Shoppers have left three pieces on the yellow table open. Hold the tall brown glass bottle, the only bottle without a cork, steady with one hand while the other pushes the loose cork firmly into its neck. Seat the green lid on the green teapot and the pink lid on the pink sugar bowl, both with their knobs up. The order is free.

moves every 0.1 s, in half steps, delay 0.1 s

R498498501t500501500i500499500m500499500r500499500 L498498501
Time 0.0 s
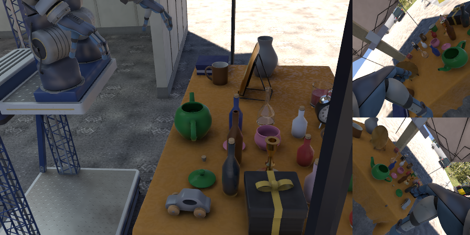C531 R429574469500600500599500488081t513490603i518589604m503590605r489590602e366494534 L471585565500600500401500512080t513510603i518411604m503411605r489410602e382493593

R507508500t500512501i500488501m500488500r500488500
R523526500500498500500t500511501i500486501
R540544500500496500500t500514501i500487501m500488500r500489500
R553556501500496500500t500512500i500489500m500488500r500489500
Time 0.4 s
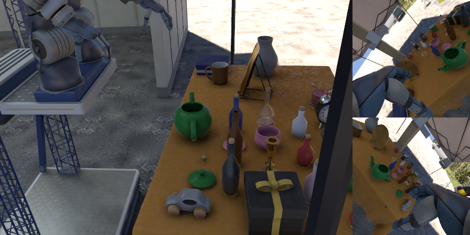C531 R434579469500600500599500490063t513501605i518575606m503578605r489578602e372493530 L471585565500600500401500512080t513510603i518411604m503411605r489410602e382493593

R561568502500496500500t500512500i500489500m500488500r500488500
R568574501499496498500t500511500i500490500m500488500r500488500
R570576500499494498500t500511500i500490500m500488500r500488500
R571576502500494500500i500494500m500495500r500495500
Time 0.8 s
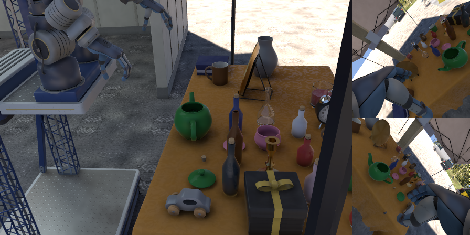C531 R448595469500600500600500493036t513515605i518563606m503563605r490564602e392494520 L471585565500600500401500512080t513510603i518411604m503411605r489410602e382493593

R573576501500494500500t500503500i500496500m500495500r500495500
R572576499t500499500i500498500m500499500
R570578500499496498500t501507498i500494499m500496499
R571576502499494498500t500502500i500498500m500499500
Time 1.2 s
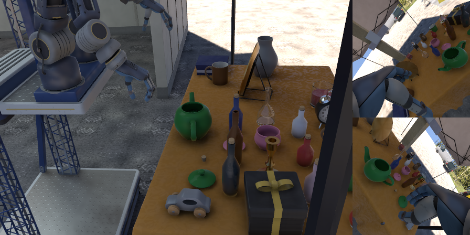C531 R462610469499600500600501496029t513518605i518559606m503560605r490560602e409499513 L471585565500600500401500512080t513510603i518411604m503411605r489410602e382493593

R573576501500494497500i500501500
R573576501500496497500
R570576500500496500500
R570576500500494500500
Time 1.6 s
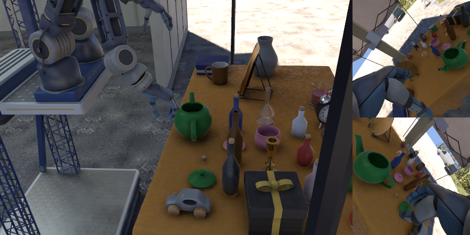C531 R478628469500600500600500500026t513520605i518558606m503559605r490559602e429511505 L471585565500600500401500512080t513510603i518411604m503411605r489410602e382493593

R572576499499494498500
R573576501499496498500
R571574502499496498500
R568574501500494500500
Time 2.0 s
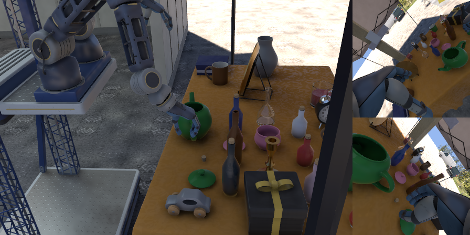C531 R494645469500600500600500504026t513520605i518559606m503559605r490559602e444527501 L471585565500600500401500512080t513510603i518411604m503411605r489410602e382493593

R556568501
R543558501499498498500
R526544501499498498500
R510532500
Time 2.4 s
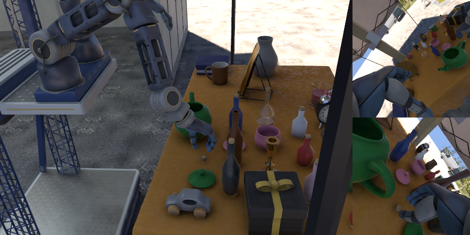C531 R506659469500600500600500507026t513520605i518559606m503559605r490559602e454542499 L471585565500600500401500512080t513510603i518411604m503411605r489410602e382493593

R500522500
R498514501
R498508501
hold
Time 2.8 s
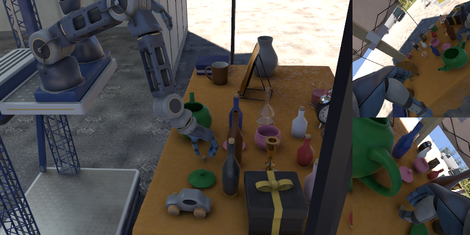C531 R507664469500600500600500508026t513520605i518559606m503559605r490559602e457547498 L471585565500600500401500512080t513510603i518411604m503411605r489410602e382493593

R497498500
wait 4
R498496501
hold
hold
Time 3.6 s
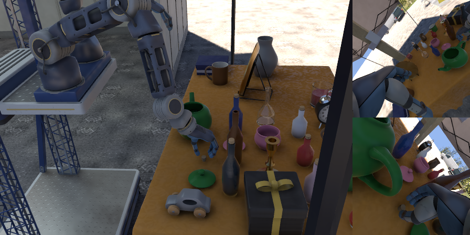C531 R506664469500600500600500508026t513520605i518559606m503559605r490559602e457547498 L471585565500600500401500512080t513510603i518411604m503411605r489410602e382493593

hold
R497504500
R497510500
R498514501
R498516501
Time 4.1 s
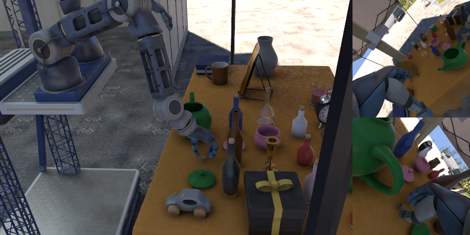C531 R506665469500600500600500508026t513520605i518559606m503559605r490559602e457548498 L471585565500600500401500512080t513510603i518411604m503411605r489410602e382493593

R498512501502500499500
R497506500
R498502501
hold
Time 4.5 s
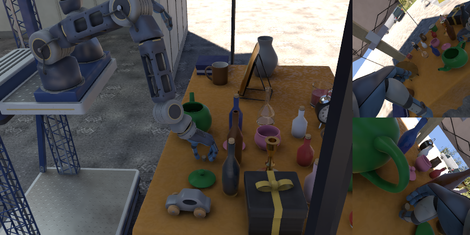C531 R506668469500600501600500507026t513520605i518559606m503559605r490559602e458551497 L471585565500600500401500512080t513510603i518411604m503411605r489410602e382493593

hold
hold
R497500500t500506500i500494500m500495500r500494500 L509508486496500501500t500489501i500512501m500512500r500512500
R497502500 L521516467490500500500
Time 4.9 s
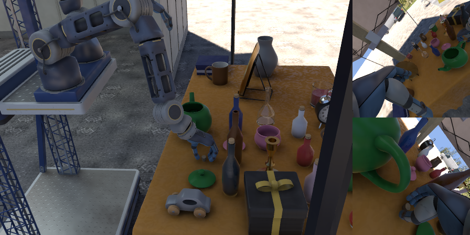C531 R506668469500600501600500508026t513520605i518559606m503559605r490559602e458551497 L471585564500600500401500512080t513510603i518411604m503411605r489410602e382493593

Ri500494500m500494500r500494500 L529522459488500501500t500493501i500511500m500512500r500511500
Rt500505500i500494500m500494500r500494500 L531524455486500501500t500496500m500505500
Rt500505500i500494500m500494500r500494500 L533526451484500502500i500501500m500501500r500503500
Rt500505500i500494500m500494500r500494500 L536528448484500502500t500492501i500502501m500501500
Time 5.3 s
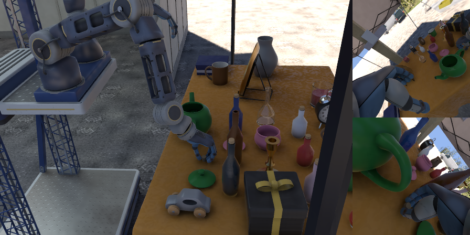C531 R506669469500600501600500507012t513526605i518551606m503551606r489551603e458551497 L478591554499600491401500512063t513500605i518425605m503424605r490423602e394493593

Rt500503499i500497499m500499499r500494500 L538530447486500501500t500499500i500501500
Rt500507497i500496498m500499498 L541532442483500500500t500496500i500504500m500502500
Rt501512496i499494497m500498498 L547536433478498501500t500494500i500505500m500503500
R500496500t501513496 L551540427478498501500t500502500i500499500m500501500
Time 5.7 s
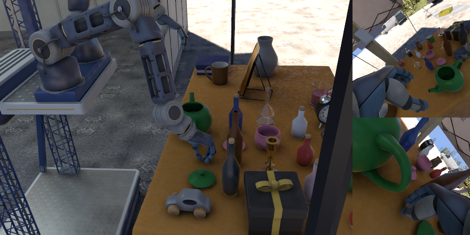C531 R506669469500600501600500507010t513527605i518550606m503550605r489545603e458551497 L487598542497598479401500513057t513496605i518427605m503425605r490424602e413496594

R500490500t501508498i499495498 L552540426478500501500t500502500i500497500m500499500
R498478501 L552538426477500502500m500499500
R498464501 L552538426477500502500
R498444501 L554540425478500501500
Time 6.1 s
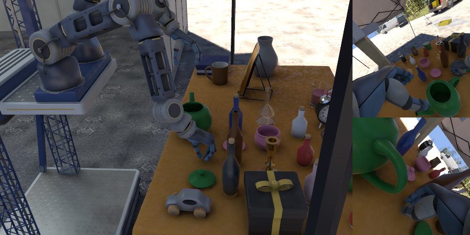C531 R506666469500600501600500507009t513528604i517550605m503550605r489544603e458550497 L498607525495593463401500512058t513496605i518425606m503425605r490424602e437507594

R498424501 L555540427478498501500
R498408501 L552540426477498502500
R498400501 L552542426477500502500
R498398501 L551542425478500501500
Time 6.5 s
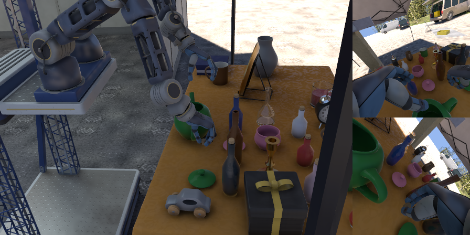C531 R506649469500600500600500507009t513528604i517550605m503550605r489544603e452538500 L510616508493585448401500512058t513496605i518425606m503425605r490424602e457525595

R498396501 L551542425478500501500
R509398498498498501500 L549544426478500501500e559620486
R522400493 L551544427478500501500e550624483
R542412489 L550546430478500501500e537620473
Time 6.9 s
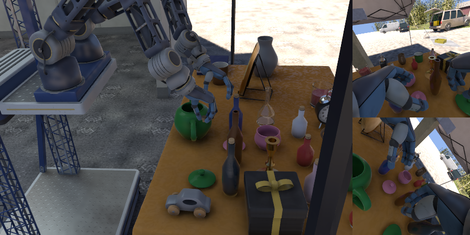C531 R508627469500600500600500508009t513528604i517550605m503550605r489544603e444524505 L522626491492576436401500512058t513496605i518425606m503425605r490424602e471548591

R561428482 L547548433478500501500e524612462
R573452481 L537546440481500502500e515608464
R572472479 L526540451486500501500
R561486482 L514530465
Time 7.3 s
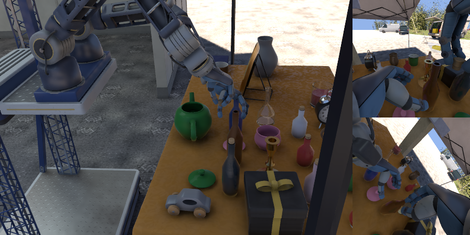C531 R522614465499600500600501509009t513528604i517550605m503550605r489544603e445524509 L531636477491566426401500512058t513496605i518425606m503425605r490424602e477571584

R546494485 L503520473
R530498493t499507498 L497512482
L496508488
R502498499499500498500 L498502494
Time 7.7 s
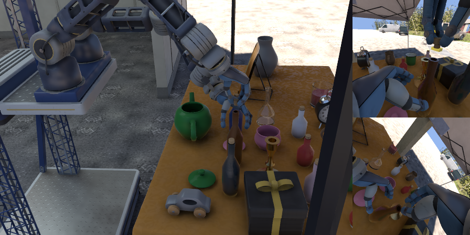C531 R531613462499600500600501508009t513528604i517550605m503550605r489544603e451532507 L532641471491565424401500512058t513496605i518425606m503425605r490424602e477580578

hold
hold
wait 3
L497496502
hold
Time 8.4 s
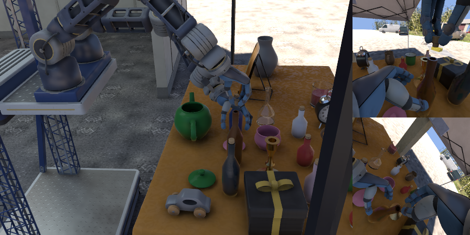C531 R531613462500600499600500508009t512528604i517550605m503550605r489544603e451532507 L532641471491565424401500512058t513496605i518425606m503425605r490424602e477581577

L497496502
hold
hold
Rt501508498 L498506491
L496516481
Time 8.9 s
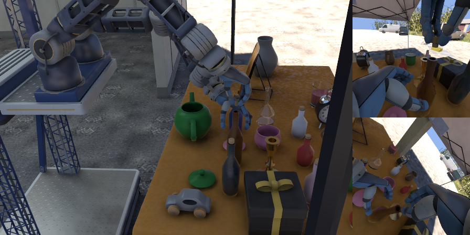C531 R531613462500600499600500508009t512528604i517550605m503550605r489544603e451532507 L532641471491565424401500512058t513496605i518425606m503425605r490424602e477581578

L494522475498500501500
L495522474
L495520476
L496516481t500498500i500504500m500505500r500505500
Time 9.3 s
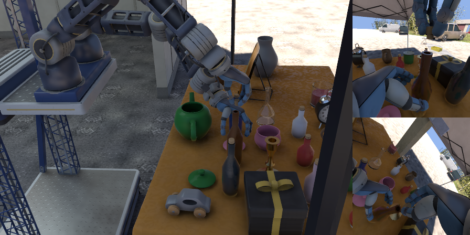C531 R531613462500600499600500508009t512528605i517550605m503550605r489544603e451532507 L531646465490564424401499512058t513496605i518425606m503425605r490424602e475586571

L496510485499500498500
L497506490t500498500i500504500m500505500r500505500
Lt500498500i500504500m500505500r500505500
Lt500498500i500504500m500505500r500505500
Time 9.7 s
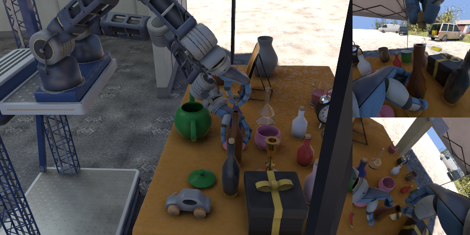C531 R531613462500600499600500508009t512528605i517550605m503550605r489544603e451532507 L531648462491564424401500512053t513495605i518429605m504430605r490429602e474589569

Li500505500m500505500r500505500
Lt500497500i500505500m500500499r500505500
Li500505500m500499500r500505500
Lt500502500i500505500r500505500
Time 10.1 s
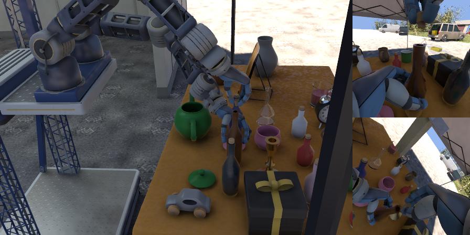C531 R531613462500600499600500508009t512528605i517550605m503550605r489544603e451532507 L531648462491564424401500512047t513493605i518434606m504433605r490435602e474589569

Lt500498500i500502500m500502500
Lt500492499i500504499m500504499r500501500
Lt501484499i500506499m500505499r500501500
Lr500502500
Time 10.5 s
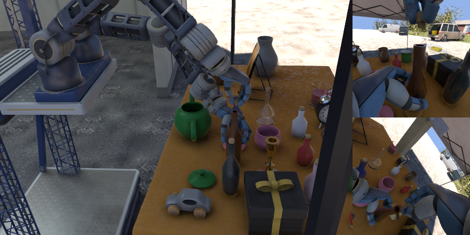C531 R531613462500600499600500508009t512528605i517550605m503550605r489544603e451532507 L531648462491564424401500512045t513493605i518436605m504434605r489438602e474589569

R497498502 L498498501t501485498i500509498m500506499
R495506504 Lr500503499
R494514505 Lt500485498
R494518505 Li499508499
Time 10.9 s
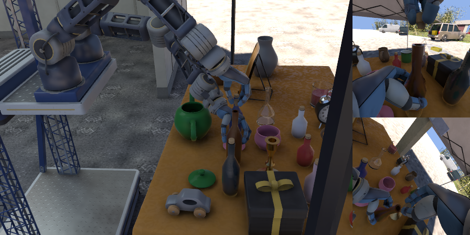C531 R531614462500600499600500508009t512528605i517550605m503550605r489544603e451532507 L531648462491564424401500512043t513492604i518437605m503435605r489438602e474589569

R494516505
R494512502
R497508500
R498508501
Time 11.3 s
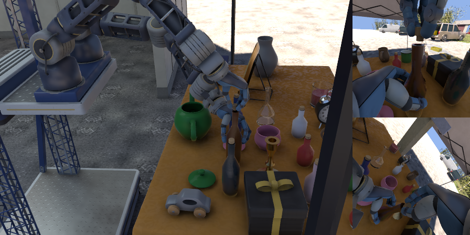C531 R530618463500600499600500508009t512528605i517550605m503550605r489544603e451533506 L531648462491564424401500512043t513492604i517437605m503436605r489438602e474589569

R500506503
R498506501
R498506501
R497506502t502510497m501496499
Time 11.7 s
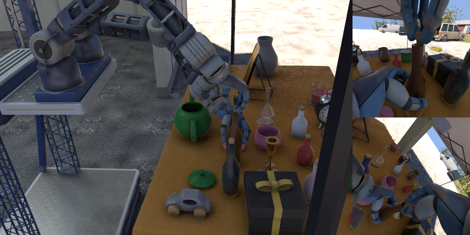C531 R530619463500600499600500508009t512528605i517550605m503550605r489544603e452533506 L531648462491564424401500512043t513492604i517437605m503436605r489438602e474589569

Rt502511496i500494498
Ri500493498
Rm500495498
R498502501
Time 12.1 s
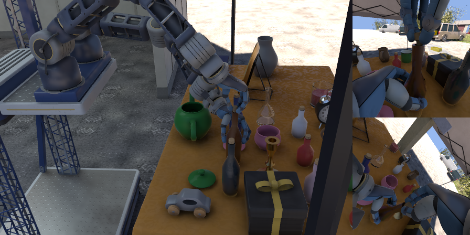C531 R530619463500600499600500508009t513529604i518550605m504551606r489544603e452533506 L531648462491564423401500512043t513492604i517437605m503436605r489438602e474589569

R498490501 Lt499485499
R497476502
R497470502t500508497i499494498m500496498
R498474501t500507498i500495498
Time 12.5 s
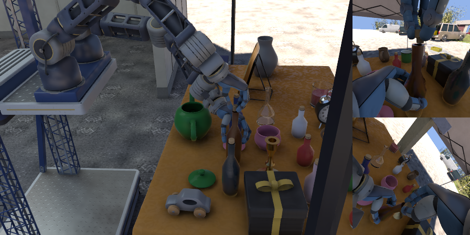C531 R530617463500600499600500508008t513529604i518550606m503550605r489544603e451532506 L531648462491564423401500512043t513493604i517437605m503436605r489438602e474589569

R500484500
Ri500495499m501497499
hold
hold
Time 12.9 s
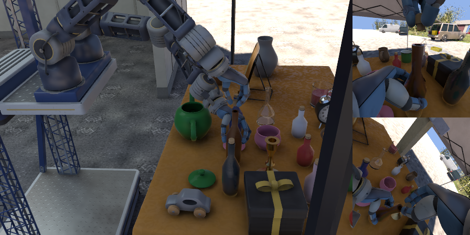C531 R530614463500600499600500508009t513528604i518549605m503550605r489544603e450531507 L531648462491564424401500512043t513493604i517437605m503436605r489438602e474589569

hold
R498504501
R500510503
R500514503
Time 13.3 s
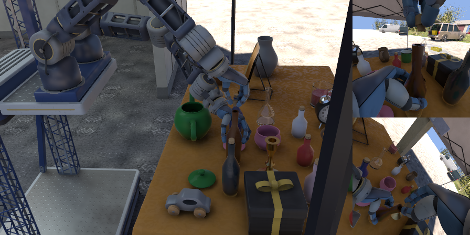C531 R530615463500600499600500509009t513528604i518549606m504550605r489544603e451531507 L531648462491564424401500512043t513493604i517437605m503436605r489438602e474589569

R500514503
R498512501
R498508501
R498506501
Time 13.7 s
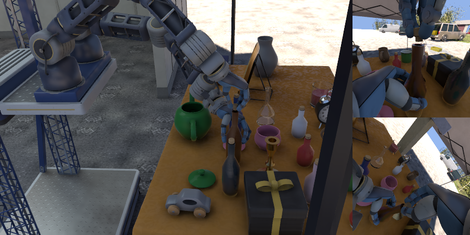C531 R530618463500600499600500508009t513528604i518549606m504550605r489544603e451533506 L531648462491564424401500512043t513493604i517437605m503436605r489438602e474589569

R498506501
R498506501 Lt498484499r501501500
R498504501
R498502501
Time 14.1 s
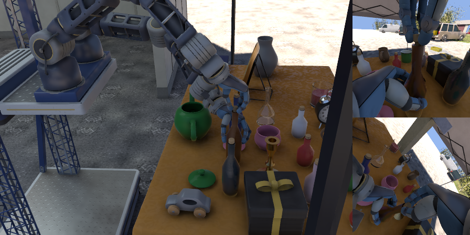C531 R530620463500600499600500508009t513528604i518549606m504550605r489544603e452533506 L531648462491564424401500512043t513493605i517437605m503436605r489438602e474589569

hold
hold
Rt500504499i500498499m500498499
R498498501t500501500i500501500m500500501
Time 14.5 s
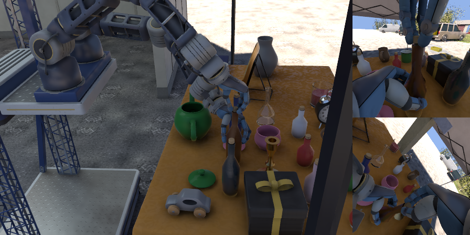C531 R530620463500600499600500508009t513528604i518549606m504550605r489544603e452534506 L531648462491564424401500512043t512492605i517437605m503436605r490438602e474589569

R498496501t500498500i500502500m500502500r500502500
Rt500496500i500504500m500505500r500505500
R498494501t500494500i500508500m500506500r500509499
R497490500i500507500m500505500r500509500
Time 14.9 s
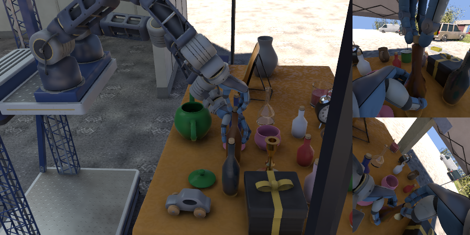C531 R530620463500600499600500508013t513526604i518551606m503552605r489546602e452534506 L531648462491564424401500512043t512492605i517437605m503436605r490438602e474589569

R497488500t500498500i499504500r500509500
R498488501i499500500m500501500
R500488503r500503500
R501488502
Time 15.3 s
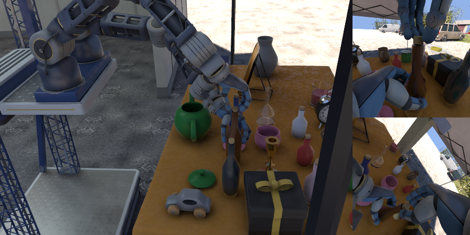C531 R530618463500600499600500508023t513522604i518557606m503557605r489556602e451533506 L531648462491564424401500512043t512492605i517437605m503436605r490438602e474589569

R503488500
R507490500 Lt500485498
R508494501
R510496500
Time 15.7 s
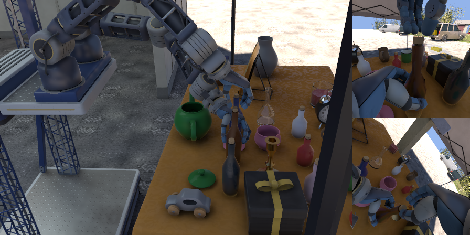C531 R531616463500600500600500508022t513522604i517557606m503557605r489557602e452533506 L531648462491564424401500512043t512492605i517437605m503436605r490438602e474589569

R510496500
R510498500
R508500501
R507502500
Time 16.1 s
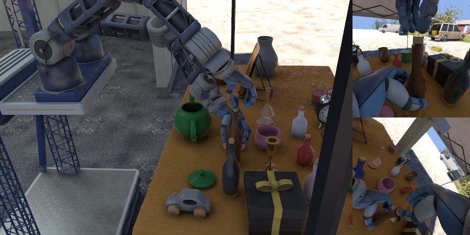C531 R534616463500600499600500509022t513522604i517557606m503557605r489557602e453535506 L531648462491564424401500512043t513492604i517437605m503436605r490438602e474589569

R504502499e510512503
R500506500
R498508501
R498512501
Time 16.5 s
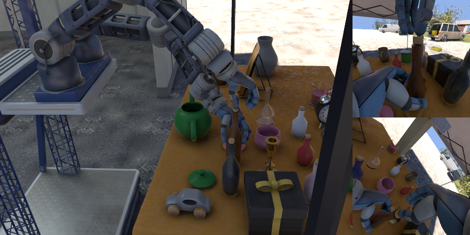C531 R535617463500600499600500509022t513522604i517557606m503557605r489557602e454537507 L531648462491564424401500512043t513492604i517437605m503436605r490438602e474589569

R498516501
R496522501
R496526501
R497530502
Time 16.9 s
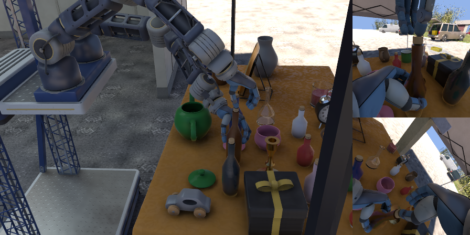C531 R536617463500600499600500508022t513522604i517557606m503557605r489557602e454537506 L531648462491564423401500512043t513492604i517437605m503435605r490438602e474589568

R497534502
R495538504t499501501
R494540502
hold
R497498502
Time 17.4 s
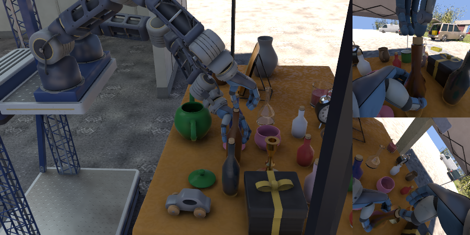C531 R536618463500600499600500508021t513523604i517557606m503557605r489557602e455537506 L531648462491564423401500512043t513492604i517436606m503435605r490437602e474589568

Rt499499502 L498498501
R500500500
Rt500499500
hold
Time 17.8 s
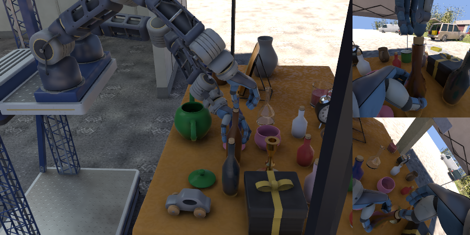C531 R536617463499600500600501508021t513523605i517557606m503557605r489557602e454537506 L531648462491564424401500512043t513492604i517437605m503435605r490438602e474589568

hold
R496480501t500495500i500503500m500503500r500503500 Lt500493500i500504500m500503500r500501500
R492458499 L500496503t500499500i500501500m500501500r500500501
R473454487499506498500m500502500 Lt500502500i500498500m500498500r500498500
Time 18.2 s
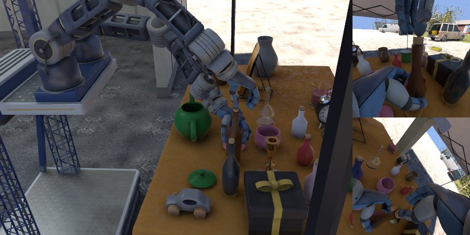C531 R535615463500600499600500508025t512520605i517558606m503558605r489559602e453535507 L531648462491564424401500512044t513493604i517436606m503435605r490437602e474589569

R448470474500516500500t500499500 L497496502t500504500i500496500m500496500r500495500
R429496461502524499500 L498496504t500509500i500486500m500488500r500485499
R418522456502528499500t500501500 L499494506t500510500i500486500m500488500r500485500
R416542458500530500500e480480490 L500484517t500505500
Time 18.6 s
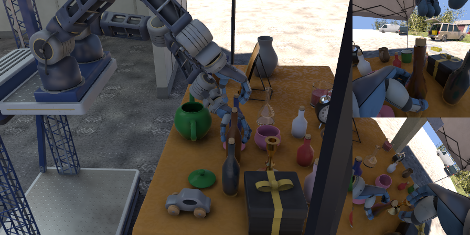C531 R526610458500600500600500498029t512518605i517559606m503560605r489560602e448528507 L531648463491564424401500512053t513497604i517431606m503430605r490432603e474589569

R422550459500530500500 L503472530t500499500i500497499
R431562464500530500500 L506456548
R439572468500530500500 L503440558
R453584477500530500500 L504422559
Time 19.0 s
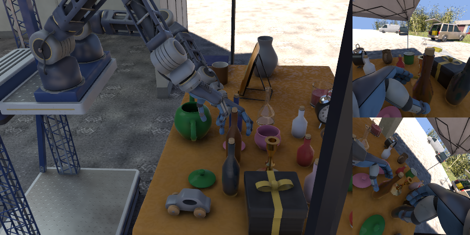C531 R510622448501600500597499476028t513519605i517559606m503560605r489560602e444525502 L532643469491564423401500512066t513501604i518422605m503422605r490421603e476584576

R469592485500530500500e528544484 L503412555e500412547
R485596494500530500500 L506414558
R496592501500528500500 L506424568
R498578501500524500500 L507440572
